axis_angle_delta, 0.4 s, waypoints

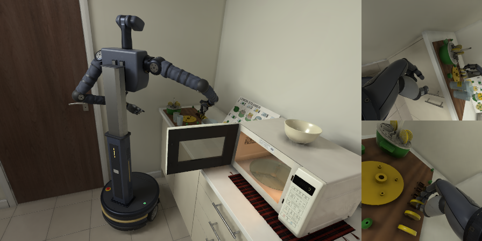R 445 -492 60, 8 7 -99, 73 68 11, 2, tips 15 39 124, 24 55 126, 7 56 125, -10 40 63, -21 39 57. L 240 8 61, -1 -98 -18, -84 -9 53, 10, tips 15 -30 124, 15 -64 125, 6 -44 74, -10 -40 66, -22 -39 59. Base. Camera -1109 -837 701, 86 30 -41, 36 -93 6

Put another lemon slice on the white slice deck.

right position: 0.4 3.6 5.5; rotation: 0.02 0.12 0.99 10.3; gripper: 0.0; thumb: 0.2 1.2 -0.4; index: -0.1 -0.6 -0.2; middle: -0.1 -0.4 -0.2; ring: 0.0 0.0 -0.4; little: 0.1 0.1 -0.2
left position: 0.0 0.0 0.0; thumb: 0.0 0.1 0.1; index: 0.0 0.0 -0.1; middle: 0.0 0.0 0.0; ring: 0.0 0.0 -0.1; little: 0.0 0.1 0.0
base: 0.0 0.0 0.0
